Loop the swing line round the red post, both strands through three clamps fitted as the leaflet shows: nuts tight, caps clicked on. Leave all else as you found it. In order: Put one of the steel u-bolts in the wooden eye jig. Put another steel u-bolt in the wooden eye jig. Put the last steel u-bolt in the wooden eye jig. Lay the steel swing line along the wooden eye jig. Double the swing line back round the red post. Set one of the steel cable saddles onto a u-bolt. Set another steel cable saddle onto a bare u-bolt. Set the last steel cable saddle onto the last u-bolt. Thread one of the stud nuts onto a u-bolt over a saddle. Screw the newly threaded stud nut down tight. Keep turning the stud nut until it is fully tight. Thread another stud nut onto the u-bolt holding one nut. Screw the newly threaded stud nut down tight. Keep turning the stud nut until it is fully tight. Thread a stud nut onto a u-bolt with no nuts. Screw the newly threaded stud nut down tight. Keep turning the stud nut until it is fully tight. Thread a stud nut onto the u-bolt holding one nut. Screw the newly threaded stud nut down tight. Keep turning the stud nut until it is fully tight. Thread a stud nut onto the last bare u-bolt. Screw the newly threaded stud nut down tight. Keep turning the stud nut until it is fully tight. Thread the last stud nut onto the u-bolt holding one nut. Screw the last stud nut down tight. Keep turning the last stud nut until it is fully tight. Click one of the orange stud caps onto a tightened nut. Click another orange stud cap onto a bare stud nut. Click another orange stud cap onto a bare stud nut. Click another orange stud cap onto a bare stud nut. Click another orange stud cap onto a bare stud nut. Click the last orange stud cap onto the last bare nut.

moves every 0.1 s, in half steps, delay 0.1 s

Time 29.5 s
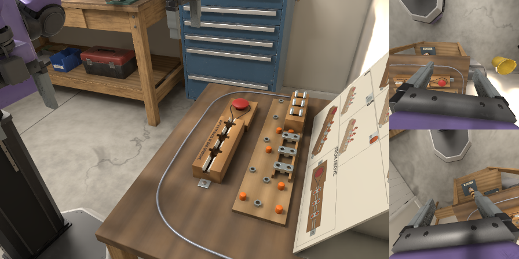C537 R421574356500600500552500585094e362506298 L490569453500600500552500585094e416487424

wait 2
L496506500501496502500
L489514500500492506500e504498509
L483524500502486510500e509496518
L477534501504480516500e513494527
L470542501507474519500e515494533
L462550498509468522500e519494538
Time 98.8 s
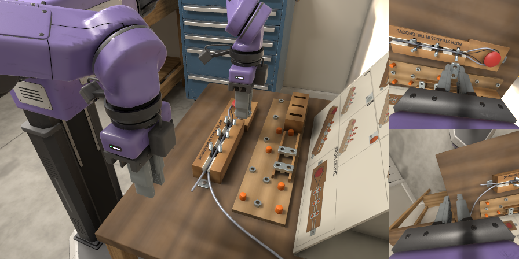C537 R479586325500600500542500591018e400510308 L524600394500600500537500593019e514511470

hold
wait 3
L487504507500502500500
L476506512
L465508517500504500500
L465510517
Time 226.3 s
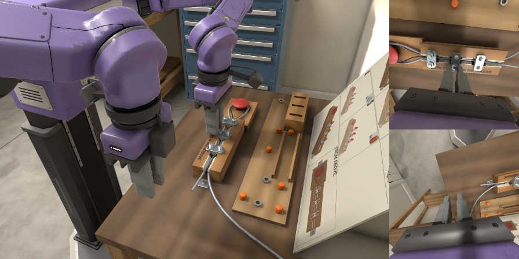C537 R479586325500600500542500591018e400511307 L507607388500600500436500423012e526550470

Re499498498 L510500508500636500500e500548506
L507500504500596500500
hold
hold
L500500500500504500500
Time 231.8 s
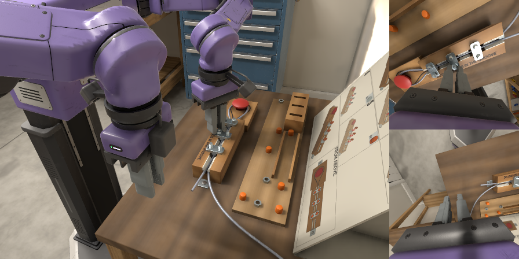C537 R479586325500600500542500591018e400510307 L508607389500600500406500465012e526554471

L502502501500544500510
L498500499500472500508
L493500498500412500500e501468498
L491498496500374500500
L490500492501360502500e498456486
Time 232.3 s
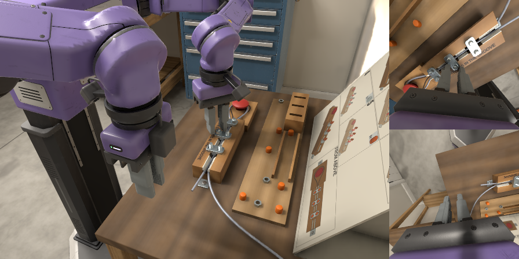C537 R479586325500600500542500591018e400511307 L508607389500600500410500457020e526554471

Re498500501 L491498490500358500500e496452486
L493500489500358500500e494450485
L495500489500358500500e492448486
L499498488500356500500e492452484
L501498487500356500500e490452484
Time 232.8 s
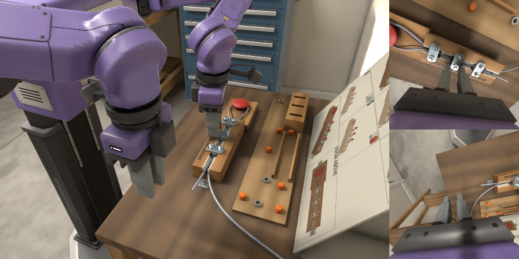C537 R479586325500600500542500591018e400511307 L506607386500600500502500400020e525541467

L503500489500364500500e490456484
L504500493500404500500
L501498498500448500500
hold
hold
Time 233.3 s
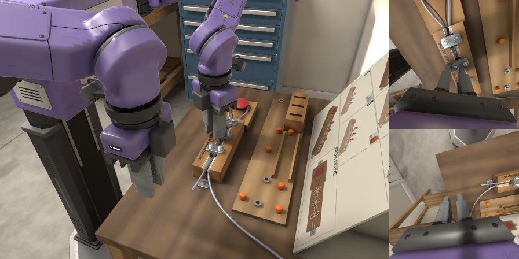C537 R479586325500600500542500591018e400511307 L507607385500600500561500421020e523535465

L500500500
hold
L501500502500526500480
L498500507500570500500
L497500511500612500500e510540516
L497500513500634500500e513554517
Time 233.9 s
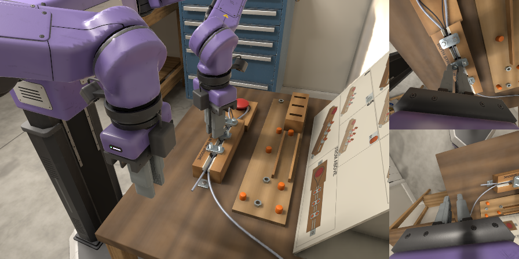C537 R479586325500600500542500591018e400511307 L507607385500600500543500410012e524537466

L499500513500642500500e511554518
L503500512500642500500e508552516
L503502512500642500500e506550515
L507500511500642500500e505550513
L508502508500644500500e503548510
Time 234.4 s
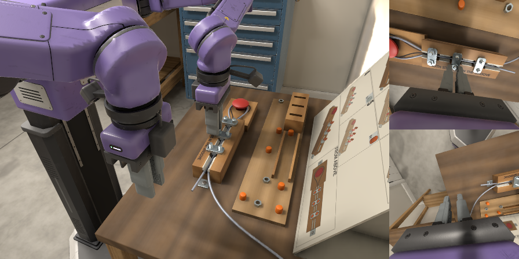C537 R479586325500600500542500591018e400511307 L507607388500600500454500411012e526547469

L510502508501644502500e501552510
L509502504500618500500e500542506
L505502503500572500500e499528502
L502502501500532500510
L500502500500508500508
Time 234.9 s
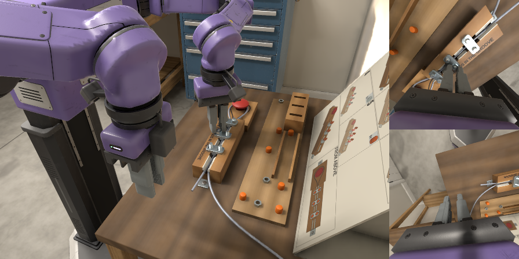C537 R479586325500600500542500591018e400511307 L509607389500600500402500483012e526556471

L500500500
hold
L498498501500476500500
L493500498500430500500e500476494
L491500496500390500500
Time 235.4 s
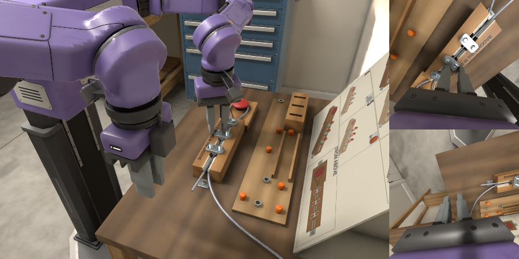C537 R479586325500600500542500591018e400511307 L509607389500600500401500484020e526556471

L490500494500366500500e499456488
L492498492500360500500e497448490
L491498490500356500500e496454485
L493500489500356500500
L497498488500356500500
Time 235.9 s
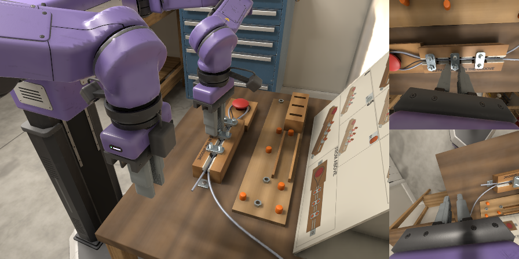C537 R479586325499600500542500591018e400511307 L506607387500600500461500408020e526545468

L501500487500358500500e490448484
L503500489500358500500e490456484
L504500491498382501500
L503498495498426501500
L501500498500468500480
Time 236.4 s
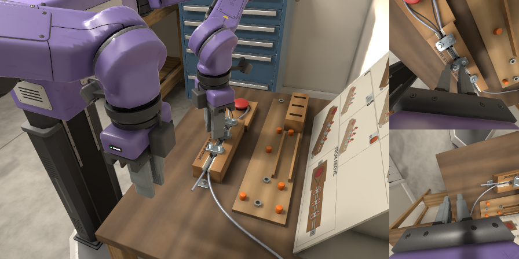C537 R479586325500600500542500591018e400511307 L507607385500600500550500413020e524537466

hold
L500500500
hold
L499500502500524500500
L497500505500562500500e506524509
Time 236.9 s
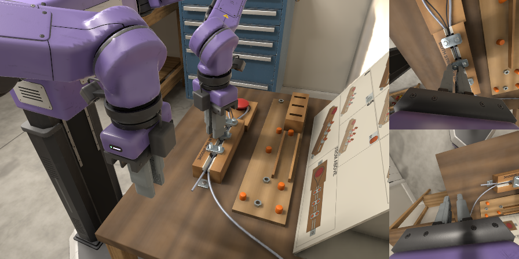C537 R479586325500600500542500591018e400511307 L507607385500600500562500421012e523535465

L496500509500598500500
L497500511500618500500e510542516
L499500511500626500500e510548516
L501500512501626502500e509546518
L503500512501626502500e506544517
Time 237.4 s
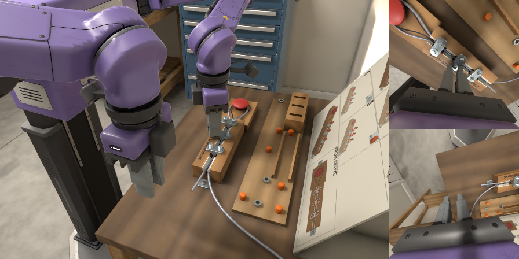C537 R479586325500600500542500591018e400511307 L506607386501600500502500400012e525541467

Re498500501 L503500512500626500500e505544513
L504502509500604500500e504540509
L502502506500566500500
hold
hold
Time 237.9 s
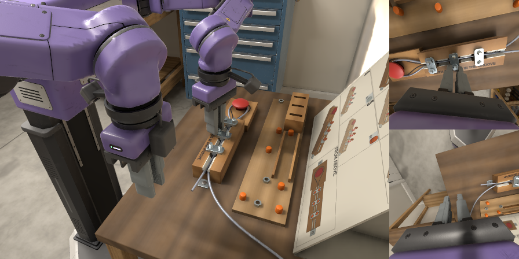C537 R479586325500600500542500591018e400511307 L507607388500600499427500431012e526550470

hold
hold
L501500502501534502500
L503500503502568501500e500522500
L505500505502596501500
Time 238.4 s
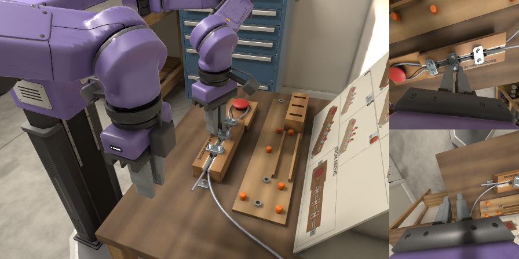C537 R479586325500600500542500591018e400511307 L507607388501600500424500435012e526551470

L507500504500598500500
L505500503500572500500e499528504
hold
L500500500500514500500
hold
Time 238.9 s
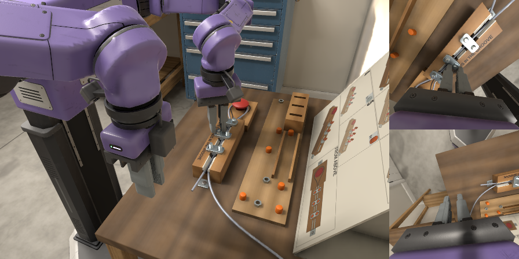C537 R479586325500600500542500591018e400511307 L509607389500600500401500487013e526556471

hold
L500500500500502500510
L500500500500502500507
hold
L500500500
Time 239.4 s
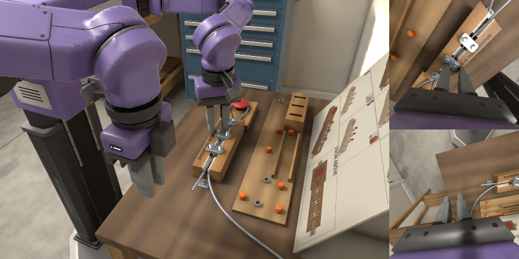C537 R479586325500600500542500591018e400511307 L509607389500600500401500488020e526556471

L500496500
L500476500
L503454503500494500500
L519442516500472500500
L537446532500446500497e504450540
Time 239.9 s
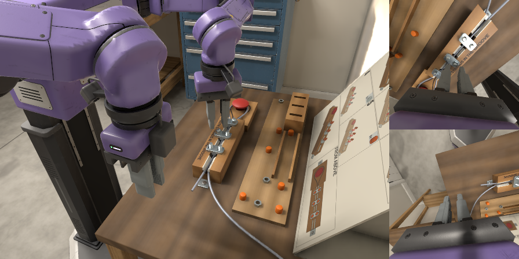C537 R479586325500600500542500591018e400511307 L509603389500600500401500487020e526554471

L553464544500424500500e505460557
L561484552500412500500e502470562
L564494554500408500500e500474564
L564500554500406500500e498478563
L564498554500406500500e496480555
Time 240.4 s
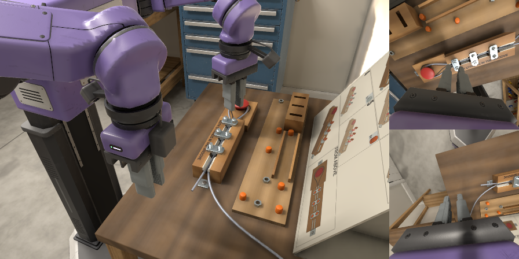C537 R479586325500600500542500591018e400511307 L521597400500600500429500430017e526545484

L564500554500406500500
L564500554500408500500
L564500554500408500500
L564500554500408500500e491488544
L564500554500406500500
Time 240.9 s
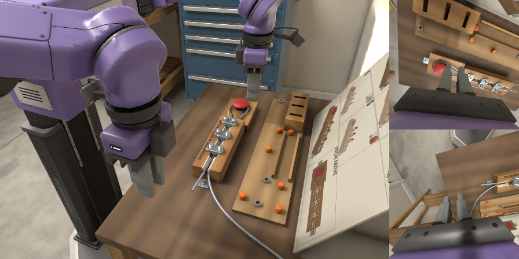C537 R479586325500600500542500591018e400511307 L535597412500600500490500401017e525541495

L564500554500406500500
L564500556500406500500
L564498554500408500500e488488534
L564500554502408499500e491494527
L563512552502408499500
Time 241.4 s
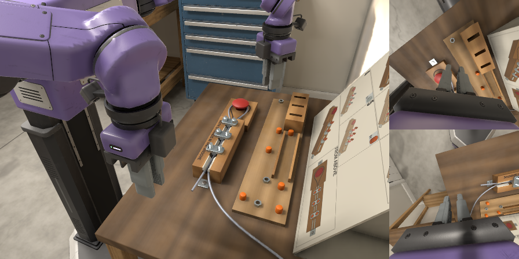C537 R479586325500600500542500591018e400511307 L547597422500600499549499413017e522539502

L561526550500412500500
L545544538500434500500
L527552524500460500500
L511540512
L503522503
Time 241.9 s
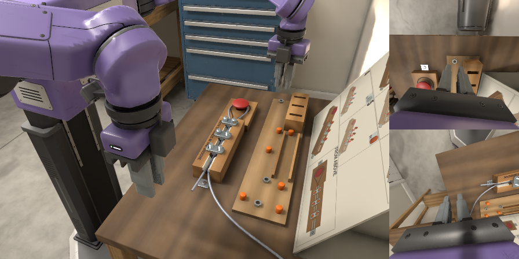C537 R479586326500600500542500591018e400511307 L557604431500600500585500448017e521539506

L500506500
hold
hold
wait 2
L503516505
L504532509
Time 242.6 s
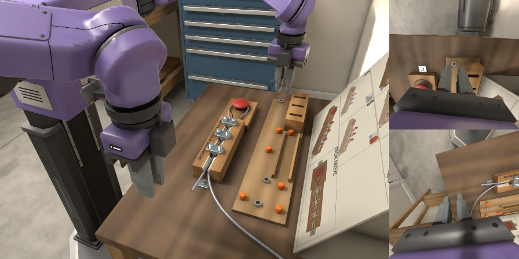C537 R479586325500600500542500591018e400511307 L557606431500600500586500449017e521540506

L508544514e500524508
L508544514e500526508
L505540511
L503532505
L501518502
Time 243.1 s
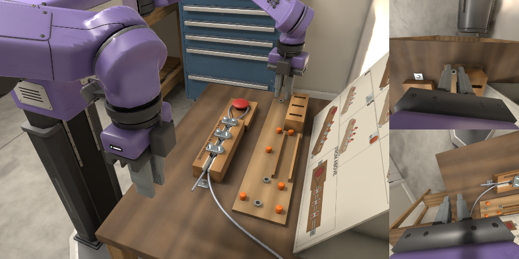C537 R479586325500600500542500591018e400511307 L558613433500600500586500448017e521544507

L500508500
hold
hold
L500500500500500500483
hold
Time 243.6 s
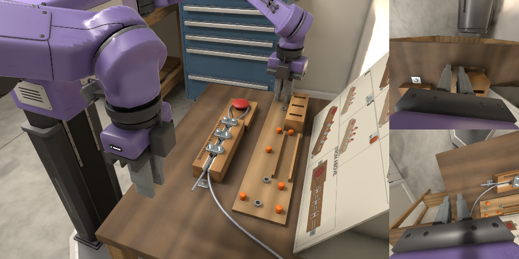C537 R479586325500600500542500591018e400511307 L558616433500600500586500449009e521545507

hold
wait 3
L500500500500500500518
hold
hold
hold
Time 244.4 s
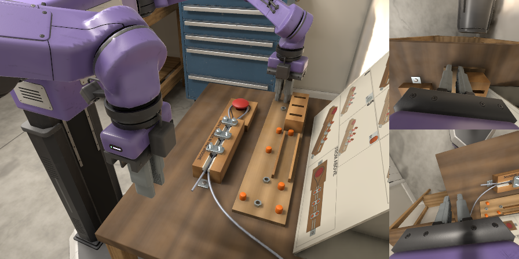C537 R479586325500600500542500591018e400511307 L558616433500600500586500449018e522545507

L500490500
L500474500
L500448500
L500426500
L495426495
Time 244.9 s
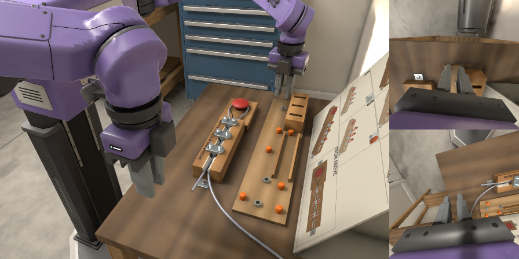C537 R479586325500600500542500591018e400511307 L559609433500600500586500449018e521542507

L490448484
L487484481
L492516486e506510490
L496528493
L498522499
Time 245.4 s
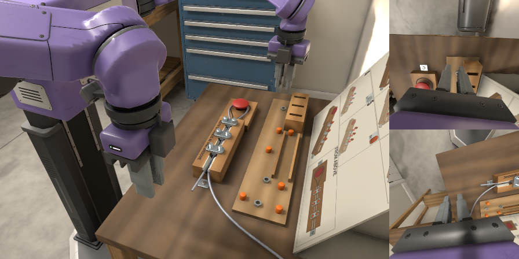C537 R479586325500600500542500591018e400511307 L557605430500600500586500448018e521540506

L500510500
hold
hold
hold
hold
hold
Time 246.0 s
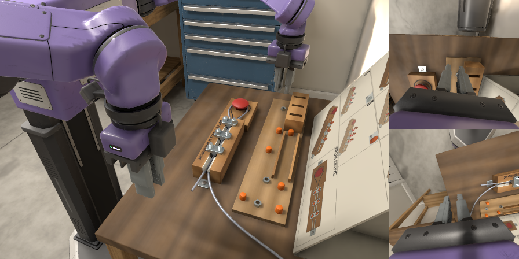C537 R479586325500600500542500591018e400511307 L557606430500600500586500449018e521541506

L499492496500478500504
L500488492500454500500
L500486485500428500500
L500492484500414500500e503482481
L499496480500406500500e503484481
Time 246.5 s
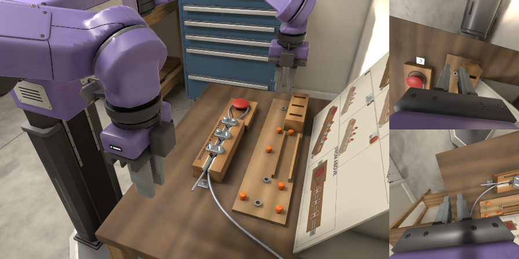C537 R479586325500600500542500591018e400511307 L557605429500600500596500474022e522539505

L499500480500404500500e503482479
L501500479500402500500e502478477
L501500481500402500500e502480477
L501500481500400500500
L499500480500402500500
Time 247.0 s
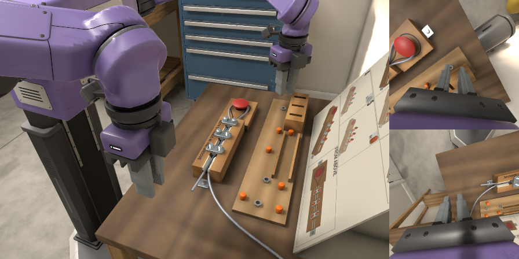C537 R479586325500600500542500591018e400511307 L557605425500600500590500543022e522535500

L499502482500410500500
L500500484500422500500e499482480
L499500490500448500500
hold
hold
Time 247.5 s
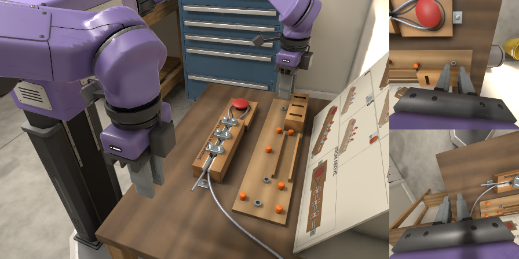C537 R479586325500600500542500591018e400511307 L557605421500600500552500585022e522530495

L500500500500498500500
hold
L500500500
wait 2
L496508501500486500500
L494516500500472500500
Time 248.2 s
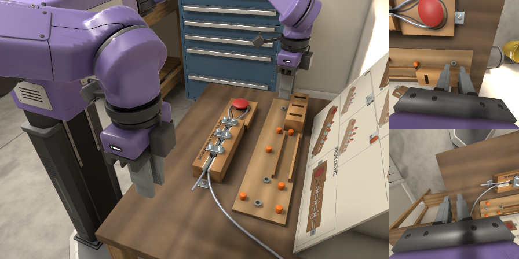C537 R479586325500600500542500591018e400511307 L557605421500600500550500587022e522530495

L491522498500460500500
L491524498499456498500
L492524500499456498500e500500500
L490524501500456500500
L490524501498456501500
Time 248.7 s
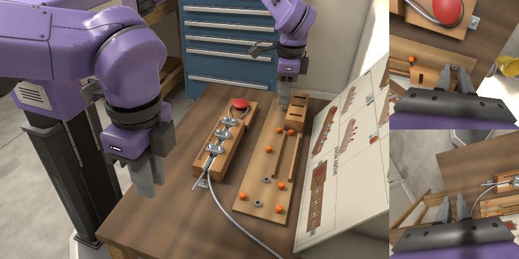C537 R479586325500600500542500591018e400511307 L555610421500600500524500597022e522529494

L492524500500460500500
L494526500500472500500
L496526499
L498520501
hold
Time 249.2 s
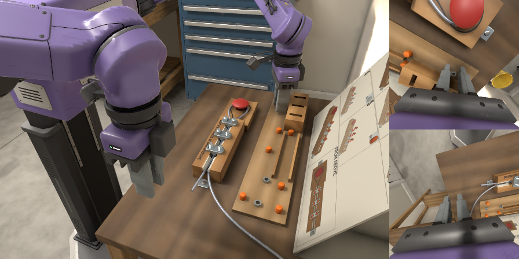C537 R479586325500600500542500591018e400511307 L554615421500600500503500600022e523530492

hold
hold
L500500500500500500478
hold
hold
hold
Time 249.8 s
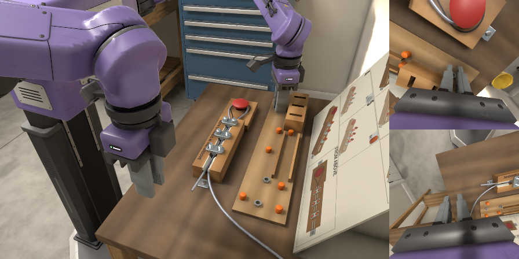C537 R479586325500600500542500591018e400511307 L554616421500600500503500600012e523530492

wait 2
L500476500
L499450498e492482510
L494422493500508500500e489474513
L484414486500522500500
L466434472500548500500
